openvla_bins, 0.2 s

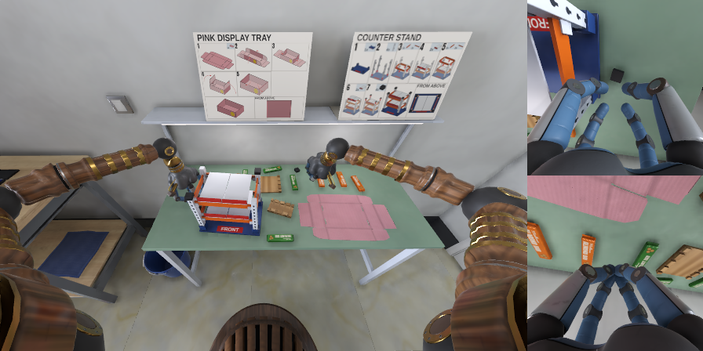R 261 -3 925, -6 35 94, -86 -50 13, 4, tips 0 -12 180, 10 0 181, 0 12 180, -11 0 180. L -336 101 860, 14 72 68, -72 54 -43, 42, tips 0 31 179, 31 0 179, 0 -31 179, -31 0 179. Base. Head 0 46. Camera 765, 0 -69 -72

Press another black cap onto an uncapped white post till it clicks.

110 109 162 142 127 133 0 128 128 128 128 128 128 128 128 128 128 128 128 131 131 134 128 130 131 55 128 128 128 128 128 128 128 128 128 128 128 128 128 128 128 128 128
